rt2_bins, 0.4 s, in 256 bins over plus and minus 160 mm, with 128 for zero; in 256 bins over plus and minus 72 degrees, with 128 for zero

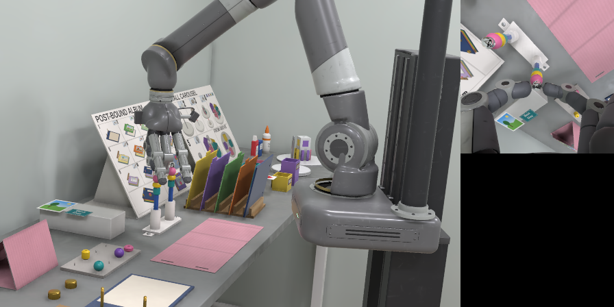R 492 -169 157, 0 0 -100, -41 91 0, 16, tips 0 -21 157, 30 124 157, 0 19 160, -30 122 159. Camera 354 1580 580, -2 -98 -21, -100 1 7

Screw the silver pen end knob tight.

0 128 128 128 128 128 128 244 128 132 128 128 128 128 128 125 128 128 127 129
